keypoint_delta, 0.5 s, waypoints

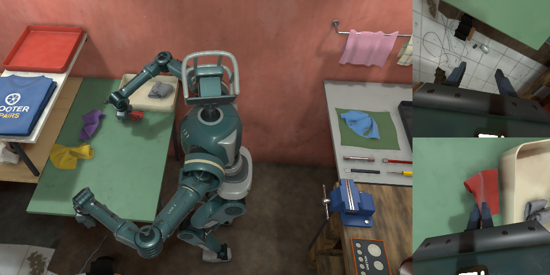R -441 1414 1255, 2 94 34, 6 -34 94, 6. L -453 1332 595, 0 100 0, 100 0 9, 66. Base. Camera 2274, -1 79 61, 100 1 0

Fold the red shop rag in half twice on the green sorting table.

R498522478500502486499508478 L500500500 B499500500
